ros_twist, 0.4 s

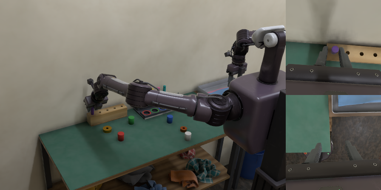R 469 -249 192, 0 0 -100, 12 -99 0, 60. L 696 501 96, 57 2 -82, 5 -100 1, 28. Base. Camera -765 1017 1038, 76 -43 -49, -47 -88 4

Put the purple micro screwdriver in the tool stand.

right_twist: {linear: {x: 0.000, y: 0.000, z: 0.000}, angular: {x: 0.00, y: 0.00, z: 0.00}}
right_gripper: {position: 0.060}
left_twist: {linear: {x: 0.021, y: 0.003, z: -0.031}, angular: {x: 0.00, y: 0.00, z: 0.00}}
left_gripper: {position: 0.028}
cmd_vel: {linear: {x: 0.000, y: 0.000}, angular: {z: 0.000}}
